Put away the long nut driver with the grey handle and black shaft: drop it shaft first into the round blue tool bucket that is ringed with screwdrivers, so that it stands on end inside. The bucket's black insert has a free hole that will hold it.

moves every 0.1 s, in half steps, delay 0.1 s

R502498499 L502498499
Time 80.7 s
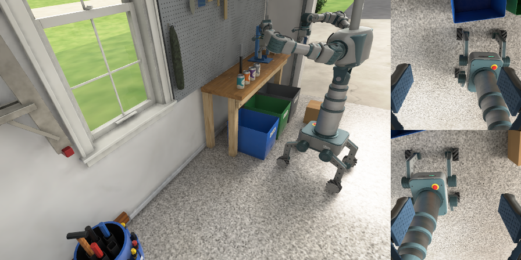C535 R717643720500600500571500570096e793600744 L621637661500600500572500570096e618595581

E490501
E465502
E431503
E401505
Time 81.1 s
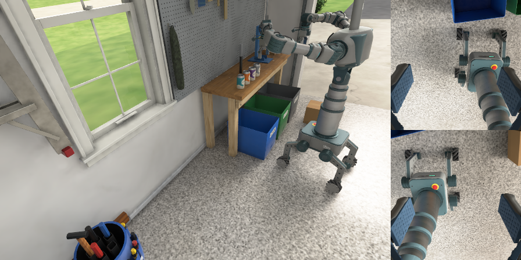C535 R717643720500600500571500570096e793600744 L621637661500600500572500570096e618595581

E384506
E387506
E407505
E442503
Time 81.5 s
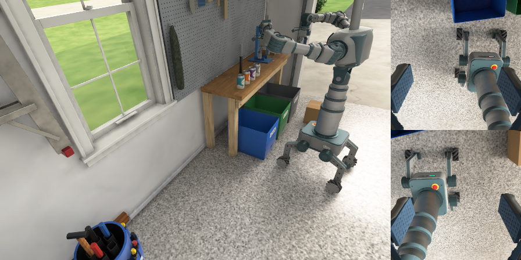C535 R717643720500600500571500570096e793600744 L621637661500600500572500570096e618595581

hold
hold
hold
hold
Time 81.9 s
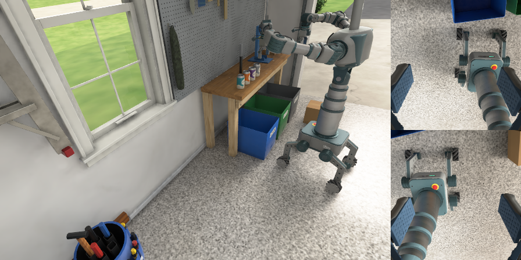C535 R717643720500600500571500570096e793600744 L621637661500600500572500570096e618595581

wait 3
B500500505
B500500515
B500500525
L500496496 B500500535
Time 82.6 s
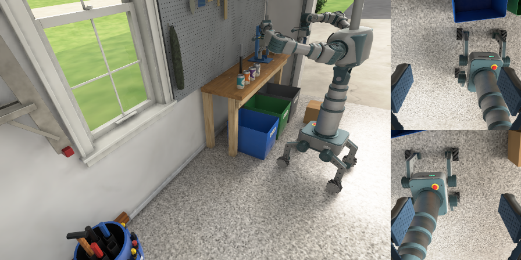C535 R714643720500600500569501572096e787600746 L620637657500600500570500572096e619595576

R500496496 B500500545
B500500554
B500500561
B500500567
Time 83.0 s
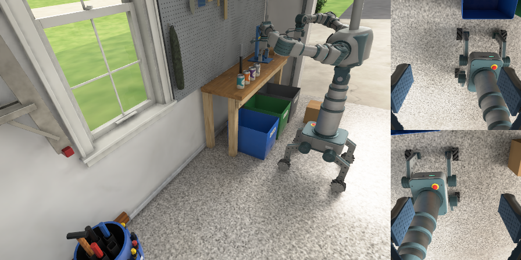C535 R699643713500600500558500581096e766600750 L615637638500600500559500581096e626595556

B500500572
B500500577
B500500579
B500500581
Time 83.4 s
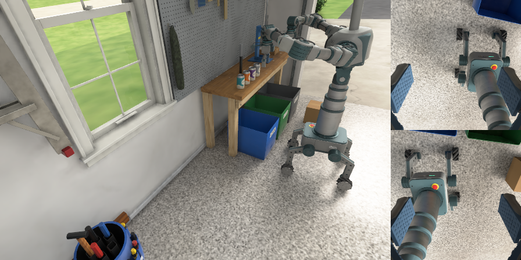C535 R678643699500600500539500592096e734600750 L612637608500600500539500592096e642595529

B500500580
B500500578
B500500575
B500500570
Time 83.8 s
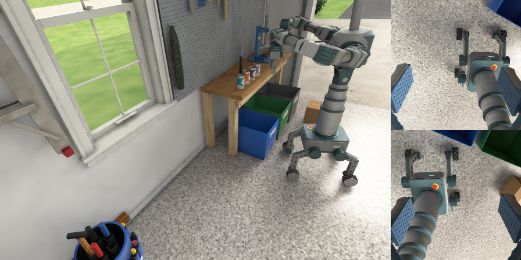C535 R659643680500600500516500599096e703600743 L617637575500600500517500599096e665595507

B500500564
B500500557
B500500549
B500500540
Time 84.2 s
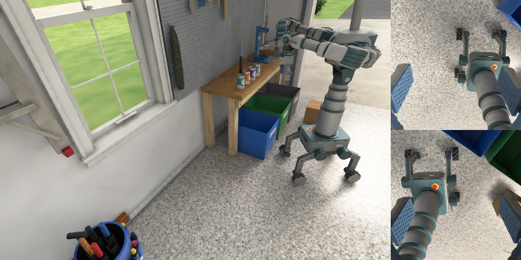C535 R648643662500600500498500600096e681600732 L627637551500600500498500600096e684595493

B500500530
B500500519
B500500509
hold
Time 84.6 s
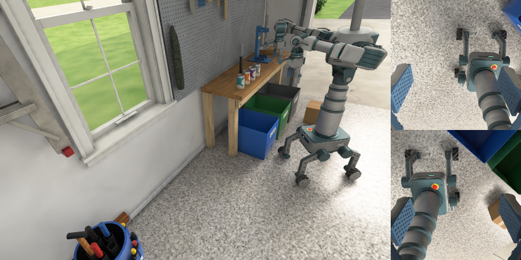C535 R645643653500600500490500599096e673600728 L632637541500600500490500600096e692595489

hold
R495496530500508502476 B500500500
R485492559501516504500
R480490583501522506500
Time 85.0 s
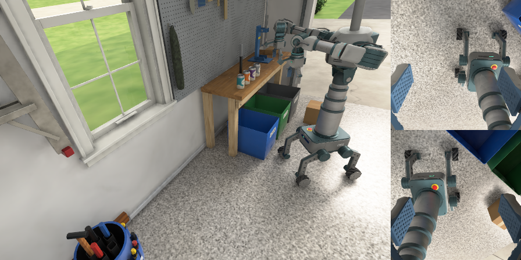C535 R644643657499600500494500600094e677602731 L632637541500600500490500599096e692595489

R477490596503524505500
R474488601503526505500
R474488599503526505500e547506534
R474488601506526507500
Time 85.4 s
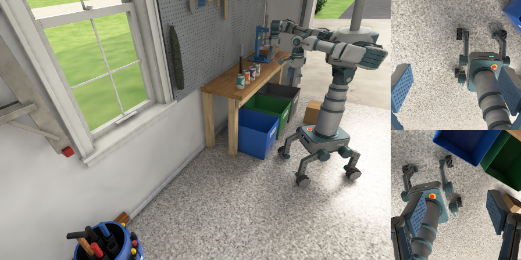C535 R638641678496600502512499599072e688605741 L632637542500600500490500599096e692595489

R474488601506528507500
R474488601506528507500
R472490599504528507500
R474490599504526507500
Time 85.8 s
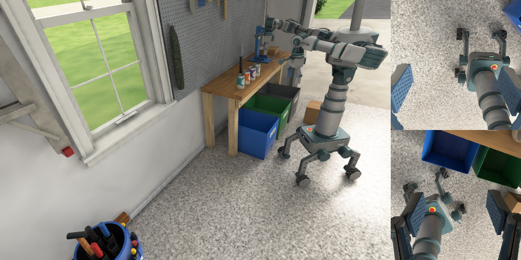C535 R632639700492600505532498595072e697608746 L632637542500600500490500599096e692595489

R474488601506526507500
R474486599506528507500
R474488599506528507500
R474488599506526507500
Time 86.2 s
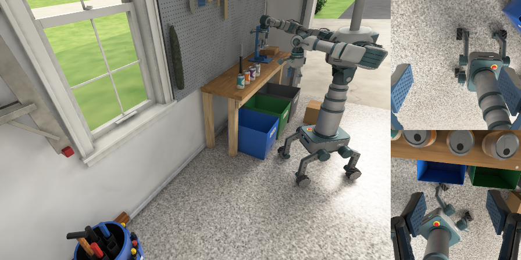C535 R626637722489599509551498586072e701609749 L632637542500600500490500599096e692595489

R474488599506526507500
R474488599506528507500
R473488597506528507500e492490494
R473486597506526507500
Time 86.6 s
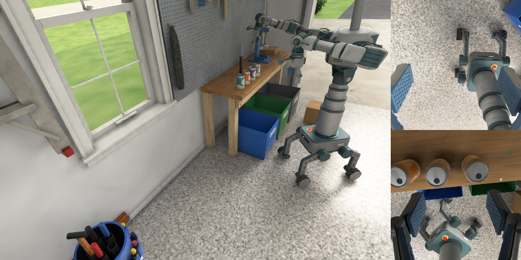C535 R620635743488598514567498574072e702609749 L632637542500600500490500599096e692595489

R473484595506524509500
R478488579506522507500
R485490559505518505500
R491492531
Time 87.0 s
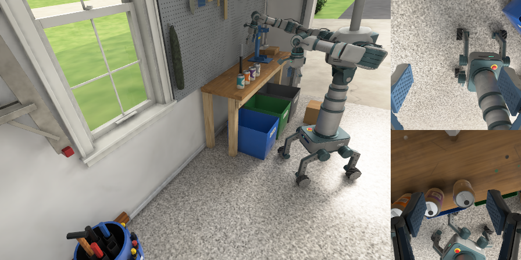C535 R615634763486597518579500561072e698607747 L632637542500600500490500599096e692595489

hold
R499494496502500501500
hold
R498498499
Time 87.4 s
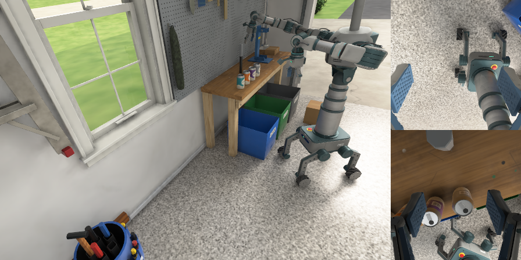C535 R614633765486597519581500559072e697607747 L632637542500600500490500599096e692595489

R481512507
R465528517
R457542529
R457548537500500502500
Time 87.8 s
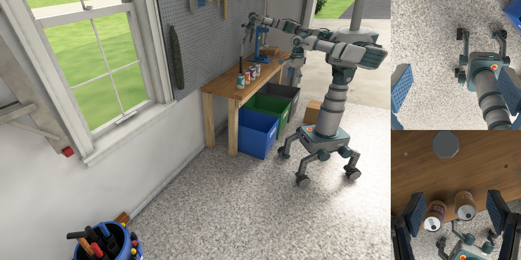C535 R609638768486597519581500559072e691607743 L632637542500600500490500599096e692595489

R466544537
R475534533
R483524525
R490516517
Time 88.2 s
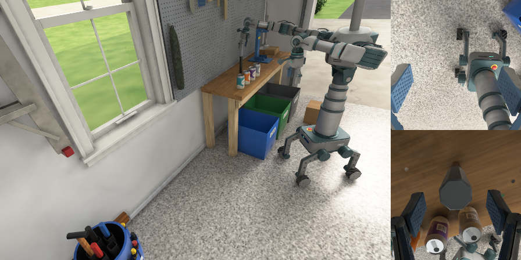C535 R601647776486597519581500559072e683609738 L632637542500600500490500599096e692595489

R496508507502500501500
hold
hold
R504494499500500502460
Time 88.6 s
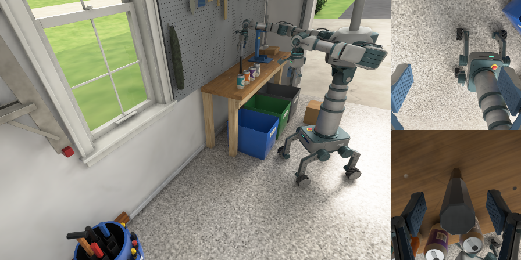C535 R600650778485597520581500559072e682609737 L632637542500600500490500599096e692595489

R504496499500500500460
R503496497500500500460
R503496495500500500460
R503496497500500500460
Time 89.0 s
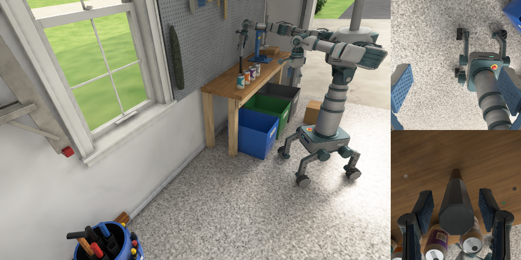C535 R600650778485597520581500559036e682609737 L632637542500600500490500599096e692595489

R503496497500500500471
R503492497
R503474497
R503454497
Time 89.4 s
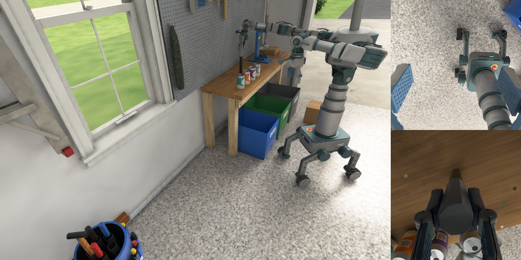C535 R600649778486597519581500559029e681608737 L632637542500600500490500599096e692595489

R505446495
R505450495
R503466495
hold
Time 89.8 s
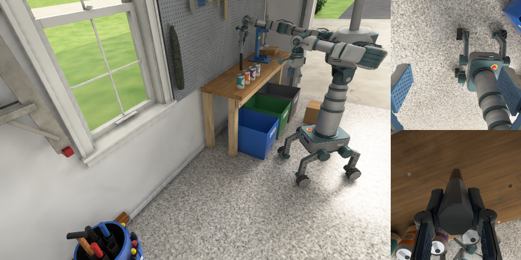C535 R600640778485597519581500559029e679604734 L632637542500600500490500599096e692595489

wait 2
R505494497
hold
R505492495
R509490494
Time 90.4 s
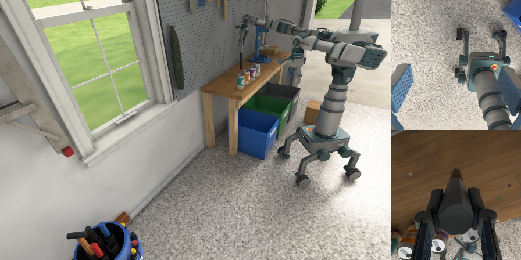C535 R600640778485597519581500559029e679604735 L632637542500600500490500599096e692595489

R509490494
hold
hold
hold
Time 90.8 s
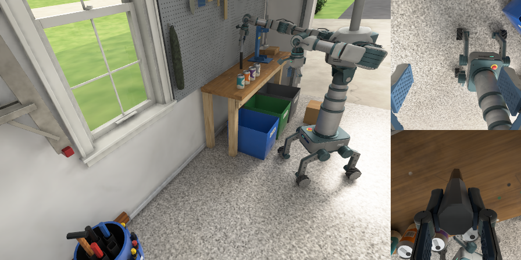C535 R600639778485597519581500559029e680604735 L632637542500600500490500599096e692595489

R535494492500496500500
R569494486500490502500
R597494485500484502500
R608492481498482500500
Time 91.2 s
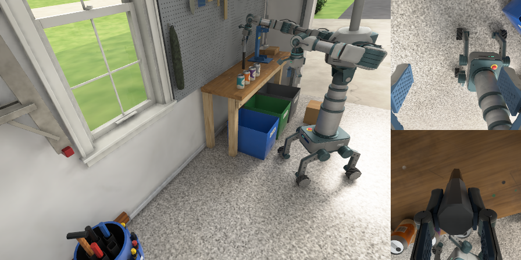C535 R612639776483596520577500564029e697609747 L632637542500600500490500599096e692595489

R610494478498482499500
R612494478497482497500
R611494474497482497500
R609494466498482499500
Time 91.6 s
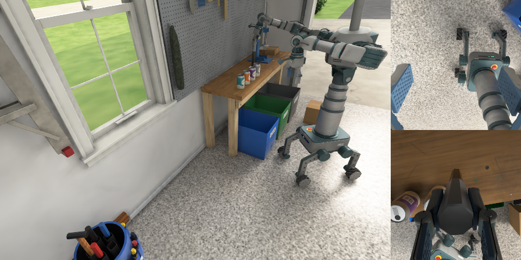C535 R635639771481597517567500574029e720616754 L632637542500600500490500599096e692596489

R602494451498482499500
R592494435498482499500e570536502 Le493500506
R578494420498482499500e555532499
R565494409498482499500
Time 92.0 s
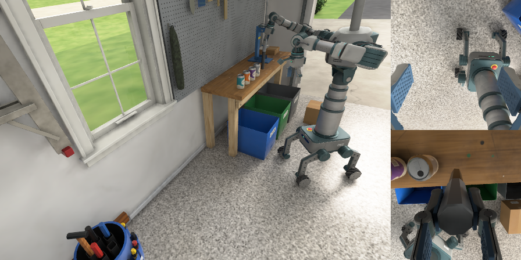C535 R655639758479597514557500582029e737624755 L632637542500600500490500599096e692595489

R542494400498482499500
R522496392500480498500
R501496389500480498500
R486494386498482500500
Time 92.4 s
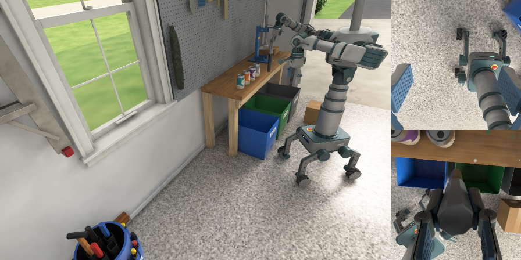C535 R659639737478597512545500589029e738623755 L632637542500600500490500599096e692595489

R480494388498482500500
R480496388498480500500
R480496388500480500500
R480496388500482500500
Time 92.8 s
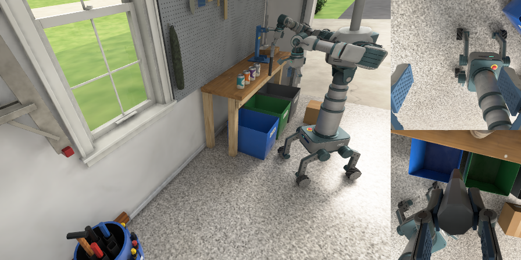C535 R655639713476597509533500595029e725617755 L632637542500600500490500599096e692595490

R480494388498482500500
R480494388498480500500e412460474
R480494388498480500500
R480494388500482500500
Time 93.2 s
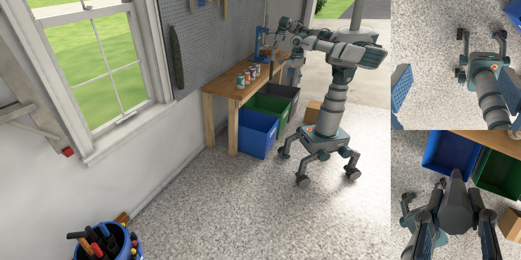C535 R649639690475597505519500598029e706609750 L632637542500600500490500599096e692595490

R480496390500482500500
R480494388500482500500
R480496390498482500500e411462435
R480496388498480500500e416464431
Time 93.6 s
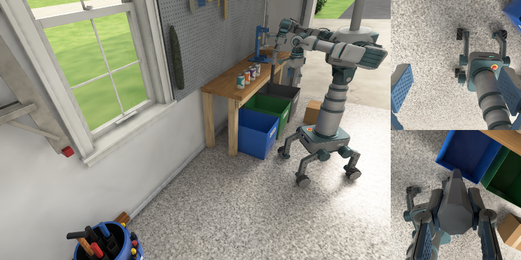C535 R644639666476597502507500600029e686601739 L632637542500600500490500599096e692595490

R480494390498480500500e418472421
R481494392500482500500e423474419
R484496407499486502500
R489494429499488502500
